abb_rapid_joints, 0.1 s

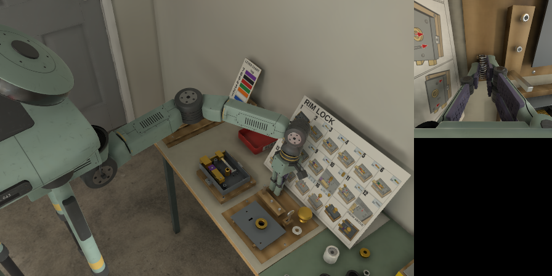R joints -2 98 94 69 72 94 29, 714 -334 24, -19 1 -98, -98 10 19, 11. Torso joints 545. Base. Camera 21 -814 1106, 43 55 -72, 77 -63 -1
MoveAbsJ [-2.4,98.1,93.5,69.1,71.6,94.5,29.2], vmax, fine, tool0;
g_MoveTo 11.1;
Set_torso [545.2];
Set_base [0.0,0.0,0.0];

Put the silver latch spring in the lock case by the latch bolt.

MoveAbsJ [-2.4,98.4,93.3,69.0,71.5,94.7,29.2], vmax, fine, tool0;
g_MoveTo 7.7;
Set_base [0.1,0.0,0.0];
